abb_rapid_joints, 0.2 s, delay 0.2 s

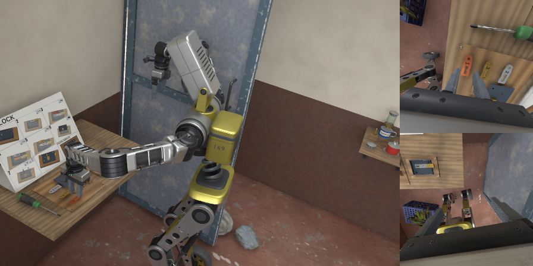R joints 133 52 -97 121 -53 99 -109, 304 -181 1152, 0 0 -100, 0 -100 0, 110. L joints 103 59 -123 97 -86 67 -66, 444 330 875, 0 0 -100, 98 -20 0, 30. Torso joints 413. Base. Camera -237 1425 2005, 16 -83 -53, -95 -27 14
T_ROB_R: MoveAbsJ [133.3,51.5,-96.7,121.2,-52.8,99.3,-108.7], vmax, fine, tool0;
T_ROB_R: g_MoveTo 110.0;
T_ROB_L: MoveAbsJ [102.6,59.1,-122.7,97.4,-86.1,67.5,-66.1], vmax, fine, tool0;
T_ROB_L: g_MoveTo 30.5;
Set_torso [412.8];
Set_base [0.0,0.0,0.0];

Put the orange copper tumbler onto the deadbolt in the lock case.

T_ROB_L: MoveAbsJ [98.8,57.9,-123.2,95.8,-87.7,63.8,-65.7], vmax, fine, tool0;
